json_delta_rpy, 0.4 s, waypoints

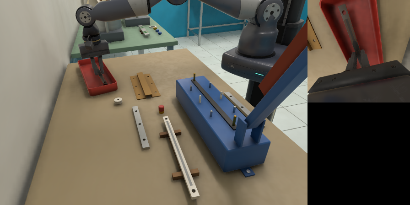R 618 -396 39, 0 1 -100, 95 -31 0, 15. Base. Camera 983 391 399, -54 -65 -54, -74 67 -5

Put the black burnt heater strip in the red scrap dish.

{"arm": {"position": {"x": 0.0, "y": -0.2, "z": -20.7}, "rotation": {"roll": -0.1, "pitch": -0.1, "yaw": 0.0}, "grip": 0.00}, "base": {"forward": -0.1, "left": 0.1, "turn_left": 0.0}}
